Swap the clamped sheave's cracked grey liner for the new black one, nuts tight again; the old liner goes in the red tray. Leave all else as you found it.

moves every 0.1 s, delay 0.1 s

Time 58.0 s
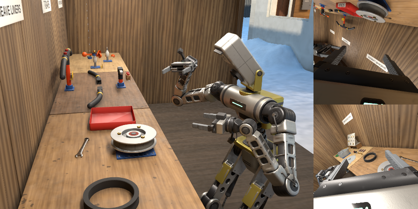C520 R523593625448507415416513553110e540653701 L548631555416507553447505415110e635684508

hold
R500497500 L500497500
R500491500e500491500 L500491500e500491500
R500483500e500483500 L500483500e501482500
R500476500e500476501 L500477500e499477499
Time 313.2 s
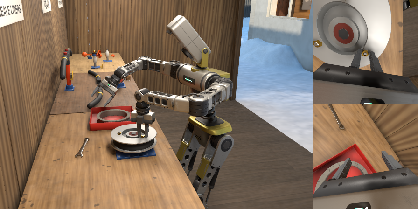C520 R413651678439571463420446528090e481609761 L485667588500600500597500477025e546612549

L500500500500475500500
hold
hold
L500500500500500500483
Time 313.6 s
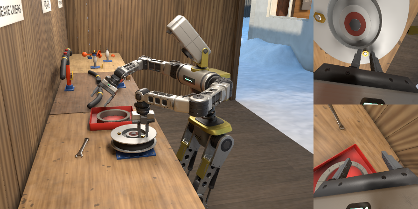C520 R413651678439571463420446528090e481609761 L485667588500600500599500516025e546612549

hold
hold
hold
hold
hold
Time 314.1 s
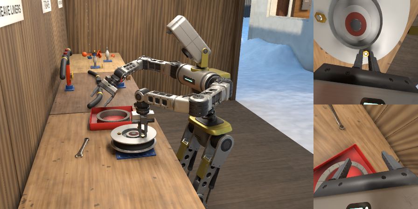C520 R413651678439571463420446528090e481609761 L485667588499600500599501517016e546612549

L501500500500518499500e499495500
L501500500500536499500
L502500500500547500500
L502500500500553500500
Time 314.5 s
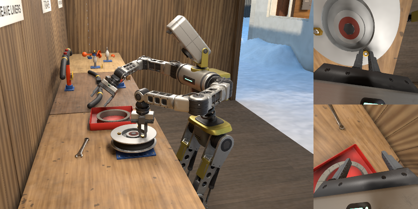C520 R413651678439571463420446528090e481609761 L485667588500600501598501482016e546611549

L502500500499556500500
L502500500499557500500
L502500500500557499500
L502500500500557499500
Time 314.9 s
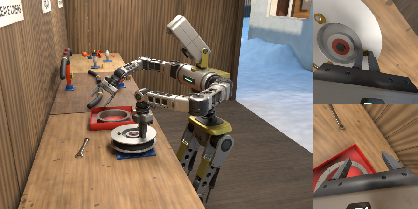C520 R413651678439571463420446528090e481609761 L485667588499600501554501416016e546611549

L502500499499557500500
L503500499499556500500
L503500499499556499500
L503500499499557499500e499496500
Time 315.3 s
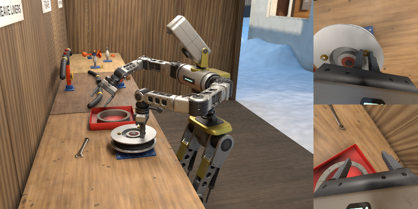C520 R413651678439571463420446528090e481609761 L485667588499600501473500404016e546612549

L502500499499557500500
L502500498499556500500
L502500498499556500500
L502500498499556500500
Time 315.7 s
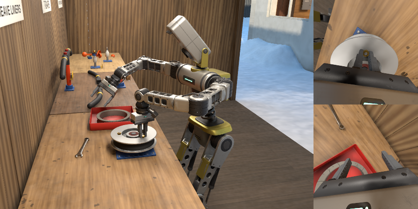C520 R413651678439571463420446528090e481609761 L485667588499600501410500455016e546611549

L502500498499557500500
L502500498499557500500
L502500498499556500500
L501500498499556500500
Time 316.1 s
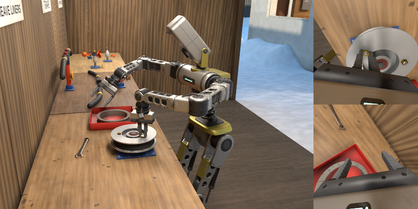C520 R413651678439571463420446528090e481609761 L485667588500600501407500537016e546611549

L501500498500556500500
L501500498500556500500e501496499
L501500498499557500500
L501500499500556500500
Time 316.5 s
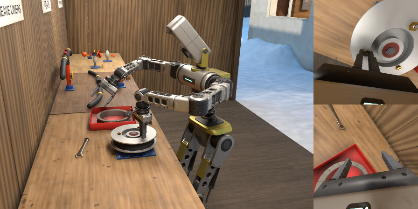C520 R413651678439571463420446528090e481609761 L485667588500600501465499594016e546611549

L501500499500550500500
L501500499500542501510
L501500499500526500509
hold
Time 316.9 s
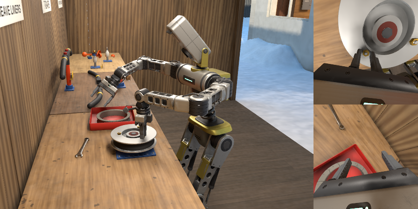C520 R413651678439571463420446528090e481609761 L485667588500600501532499595026e546611549

hold
hold
hold
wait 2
L500500500500483500500
